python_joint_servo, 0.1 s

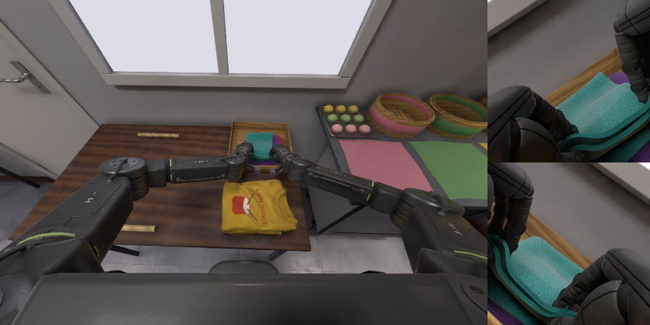R joints 46 44 -78 100 -6 -41 86, 574 -125 816, 38 20 -91, 91 13 40, 5, tips 12 28 105, 19 44 106, 3 47 106, -11 48 103, -25 48 93. L joints 61 21 -97 88 -5 -51 101, 582 -32 815, 36 -25 -90, -91 14 -40, 4, tips 12 -30 105, 19 -46 106, 4 -47 106, -11 -47 103, -24 -48 92. Torso joints 723. Base. Head 0 54. Camera 127 -1 1384, 59 0 -81, 0 -100 0
right.servo_j([0.801, 0.771, -1.363, 1.746, -0.110, -0.718, 1.500])
right.gripper.move(0.005)
right.move_thumb(0.012, 0.028, 0.105)
right.move_index(0.019, 0.044, 0.106)
right.move_middle(0.003, 0.047, 0.106)
right.move_ring(-0.011, 0.048, 0.103)
right.move_little(-0.025, 0.048, 0.093)
left.servo_j([1.059, 0.361, -1.695, 1.530, -0.087, -0.892, 1.770])
left.gripper.move(0.004)
left.move_thumb(0.012, -0.030, 0.105)
left.move_index(0.019, -0.046, 0.106)
left.move_middle(0.004, -0.047, 0.106)
left.move_ring(-0.011, -0.047, 0.103)
left.move_little(-0.024, -0.048, 0.092)
torso.move(0.723)
base.move(0.000, 0.000, 0.000)
head.move(0.002, 0.941)

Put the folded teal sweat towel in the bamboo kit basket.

right.servo_j([0.879, 0.775, -1.424, 1.749, 0.038, -0.740, 1.451])
right.gripper.move(0.025)
right.move_thumb(0.013, 0.021, 0.105)
right.move_index(0.018, 0.060, 0.105)
right.move_middle(0.003, 0.056, 0.106)
right.move_ring(-0.011, 0.058, 0.103)
right.move_little(-0.023, 0.059, 0.092)
left.servo_j([1.092, 0.364, -1.699, 1.538, 0.046, -0.884, 1.719])
left.gripper.move(0.026)
left.move_thumb(0.013, -0.019, 0.104)
left.move_index(0.017, -0.060, 0.104)
left.move_middle(0.003, -0.060, 0.105)
left.move_ring(-0.011, -0.055, 0.103)
left.move_little(-0.023, -0.059, 0.092)
head.move(0.004, 0.940)
